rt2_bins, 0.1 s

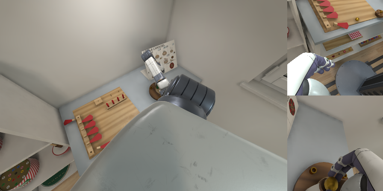R 323 -680 932, 0 0 -100, -74 -67 0, 22, tips 15 28 124, 24 64 126, 6 64 125, -10 43 56, -22 42 51. L 151 332 1006, -57 -36 -74, -79 49 37, 96, tips 15 12 123, 21 -106 124, 4 -106 125, -13 -107 122, -28 -104 102. Base. Head -58 55. Camera 88 -62 1521, 30 -49 -82, -85 -53 0

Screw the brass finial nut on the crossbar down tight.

0 128 128 128 128 128 128 188 128 126 128 128 129 128 128 129 128 128 128 128 128 128 128 128 128 128 128 128 128 0 128 128 128 128 128 128 128 128 128 128 128 128 128 128 128 128 128 128 128 128
